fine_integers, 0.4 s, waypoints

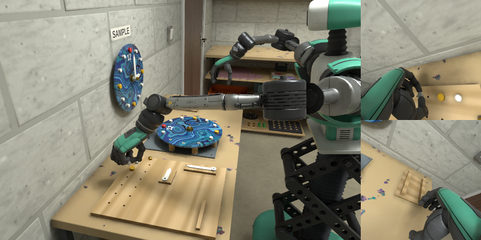R 470 -214 155, -1 0 -100, 96 -27 -1, 60, tips 15 9 124, 21 84 126, 4 85 125, -12 85 121, -28 87 109. L 677 419 54, -1 0 -100, -86 -51 1, 2, tips 17 -34 106, 19 -58 108, 6 -44 66, -10 -40 59, -21 -39 53. Base. Camera 349 1050 528, 23 -88 -42, -97 -25 0
47002,-21387,15527,-24974,-18957,171,6030,1485,910,12423,2058,8416,12582,383,8463,12549,-1243,8513,12132,-2772,8695,10934,67683,41869,5353,27284,-15518,-113,214,1746,-3384,10591,1867,-5841,10784,637,-4355,6634,-995,-3967,5878,-2103,-3945,5331,0,0,0

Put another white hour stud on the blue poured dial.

46969,-21407,15513,-24975,-18958,167,5999,1486,901,12429,2053,8400,12583,388,8469,12545,-1278,8524,12168,-2704,8729,10939,60240,33431,6792,27361,-15464,-65,0,1837,-3800,10410,1943,-5347,10545,638,-4458,6257,-1057,-4143,5691,-2087,-4037,5192,6,-9,-1
